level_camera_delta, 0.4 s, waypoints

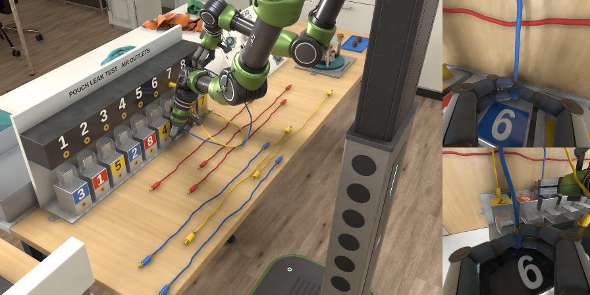R -94 766 1561, -39 91 -14, -42 -31 -85, 5, tips 0 -9 125, 12 12 131, -12 13 131. L -161 943 1419, -4 92 39, -58 30 -76, 4, tips 0 9 125, 12 -11 131, -12 -13 132. Base. Camera 971, -1 58 81, 100 2 0

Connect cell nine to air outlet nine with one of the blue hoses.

R498500502500500500495t500520484i500479486m500478485 L498500502501500500496t500480485i500521486m500522485 B501500500
